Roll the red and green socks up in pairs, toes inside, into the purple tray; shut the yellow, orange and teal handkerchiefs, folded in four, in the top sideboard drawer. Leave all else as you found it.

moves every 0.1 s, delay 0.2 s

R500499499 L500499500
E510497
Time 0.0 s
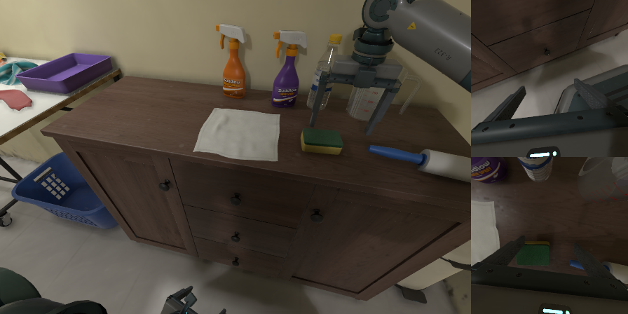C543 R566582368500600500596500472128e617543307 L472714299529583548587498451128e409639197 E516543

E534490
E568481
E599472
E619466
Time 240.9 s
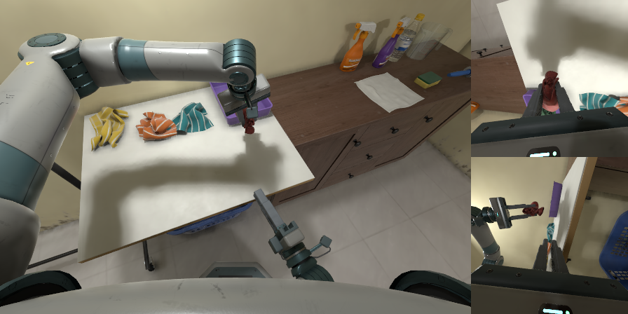C556 R513646318454500589500600501010e583638183 L509626375515594531410526466029e414560344 E500556

L508496532503502493500
L507496533503503493500
L506497533503503493500
L504498532503502493500e498504499
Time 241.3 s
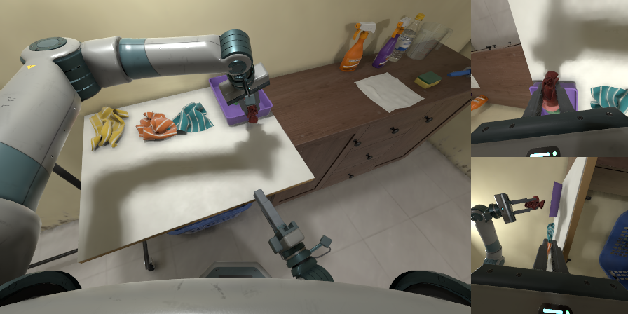C556 R513646318454500589500600501010e583638183 L512625387523592532411533469029e414562344 E500556

L501501532503502493500
L500504531503502493500
L498509530503502493500
L498512529503502493500
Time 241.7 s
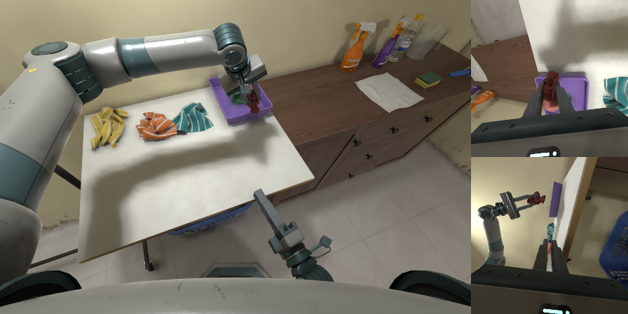C556 R513646318454500589500600501010e583638183 L513625399531589534413541473029e413564343 E500556

L498516527503502493500
L498519524503502493500
L499522520503502493500
L499526514504503492500
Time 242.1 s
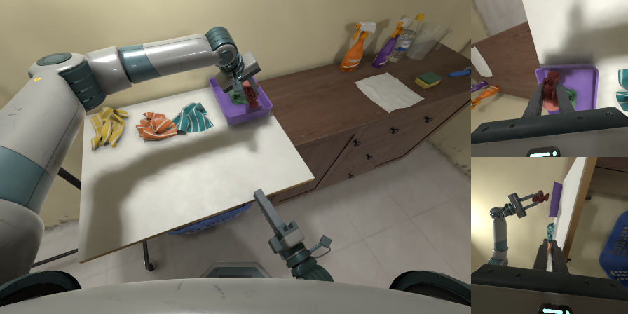C556 R513646318454500589500600501010e584638183 L513630409540585536416549476029e413570342 E500556

L499528507504503490500
L497529502504503490500
L496528499504503491500
L493523498503502494500
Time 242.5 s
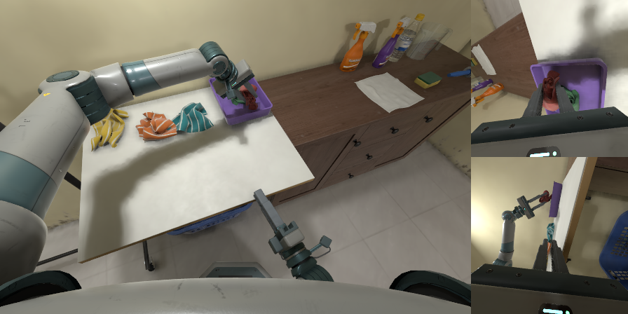C556 R513646318454500589500600501010e583638183 L513640414549579537421558481029e410580339 E500556

L492517497
L494509497
hold
hold
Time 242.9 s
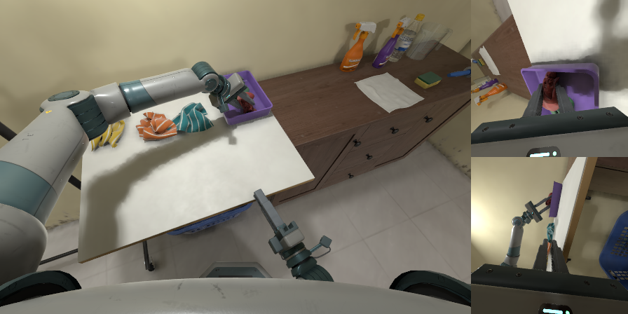C556 R513646318454500589500600501010e584638183 L511647413555574538424564485029e407586336 E500556

hold
hold
L500498499500500500507
L499497499500500500524
L498495499
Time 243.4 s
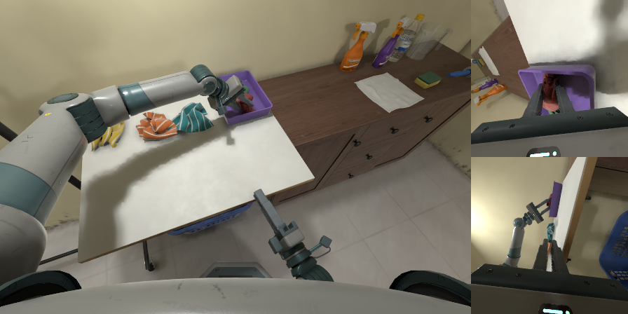C556 R513646318454500589500600501010e584638183 L510648413555574538424564485029e406586336 E500556

L496497498499501500506
L495496498499501502500
L495497498499500505506
L496497499499500507500
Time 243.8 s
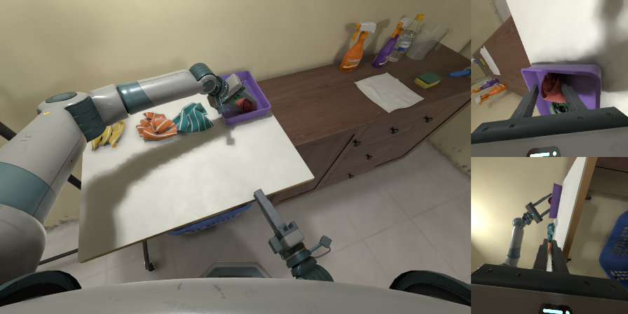C556 R513646318454499589500600501010e584638184 L509647413555575537424564485058e406585336 E500556

L496498498499500507507
L496498499498500507500
L495498498498500507506
L496497498499500507500
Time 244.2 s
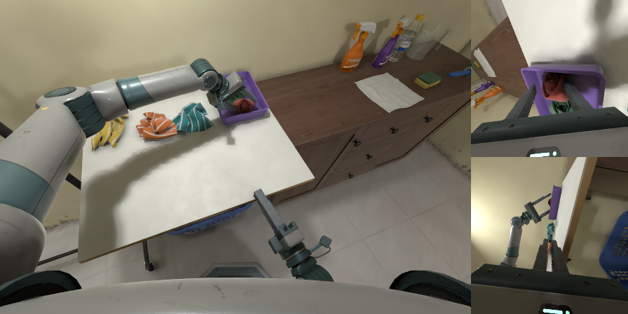C556 R513646318454500589500600501010e584638183 L508646413549579536420558484071e407582338 E500556

L496499498499500507503
L497499498499500506500
L497499499499500505500
hold
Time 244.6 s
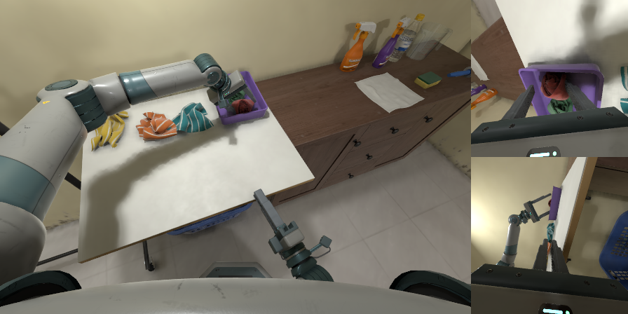C556 R513646318454500589500600501010e584638183 L506646412543583535415550483080e410579339 E500556

hold
hold
L498495498
L496491497500500500506
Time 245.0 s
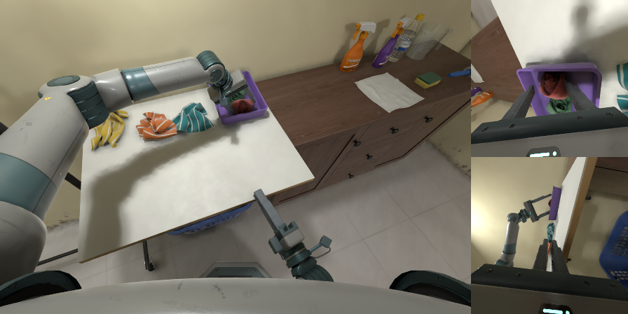C556 R513646318454500589500600501010e584638183 L506646412540585534414547483080e411578340 E500556

L494485496
L492482495500500501500e492487501
L491479495500500503500
L492478494500500506500
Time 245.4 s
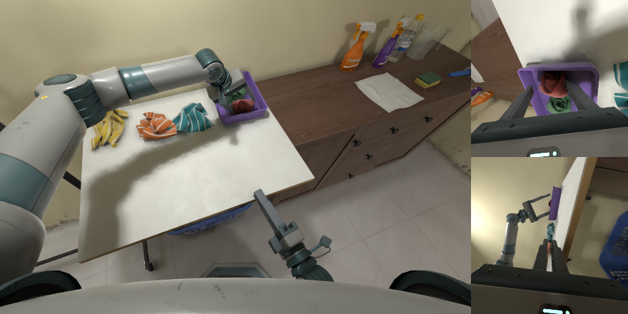C556 R513646318454500589500600501010e584638183 L504643412540585534414547483086e408575340 E500556

L492479492499499511500
L492479491499499515500
L492480489499499517503
L493480487500499517500
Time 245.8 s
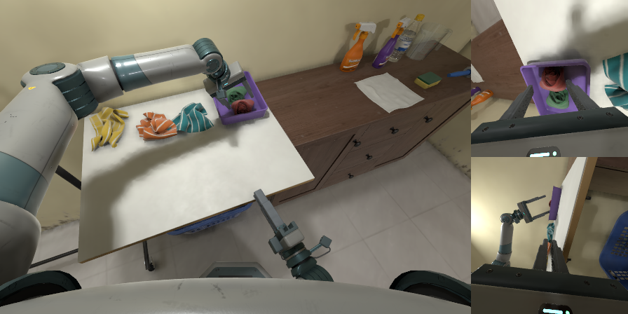C556 R513646318454500589500600501010e584638183 L501636410532588534410539482086e409568342 E500556

L493481486500499517495
L495481485500499517500
L496482484499499517500
L498483483499499516500
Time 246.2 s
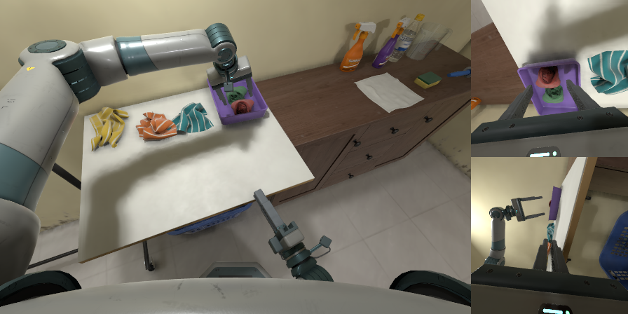C556 R513646318454499589500600501010e584638183 L499630406513593534404521481084e416559344 E500556

L499485485499499513500
L499488488500500510500
L499493492500500506500
hold
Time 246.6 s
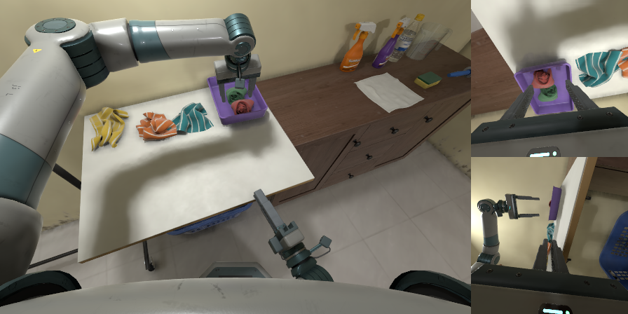C556 R513646318454499589500600501010e583638183 L498624401496594534402503480084e423552346 E500556

hold
hold
R502490503500500499500 L498497496499498498503
R504480507500499498503 L496496492497495496496
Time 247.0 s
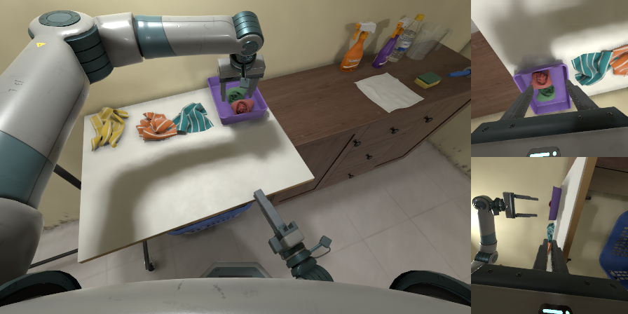C556 R513646318454500589500600501010e584638183 L498623399492594534402499480084e424551346 E500556

R506467515500498497500 L493495488496492493500
R508459520500497496500e511512525 L491495484495490491500
R511456527500497496500e515516537 L490494482494489489497e475502496
R513457531501496494505 L489494481493488489495
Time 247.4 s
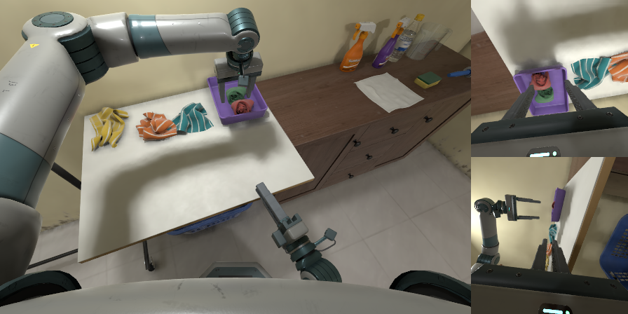C556 R515637323452501588503600500013e585640188 L496622396497596529404505472080e420552345 E500556

R512465535501494491500 L490493482493488489500
R512473538501491486503 L490494482494488489497
R511479542501489483500 L490494482494488489500
R512483545501488482504 L490495481493488489500
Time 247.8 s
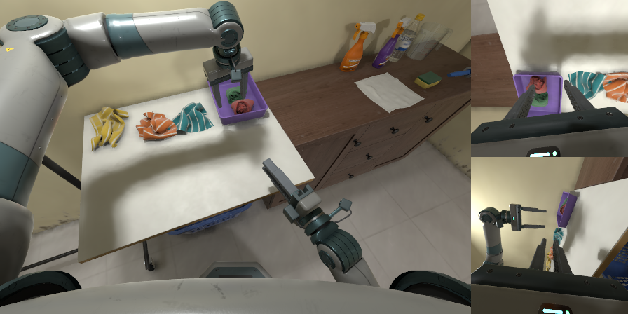C556 R519624335446506584513599502021e596645208 L493620390506597522411515458072e410553343 E500556

R511486547501487482500 L490495481493488489500
R511488547501487481503 L489495481493488489495
R511491544501487481500 L490495481493488489500
R511493540501487481503 L490495481493488489500
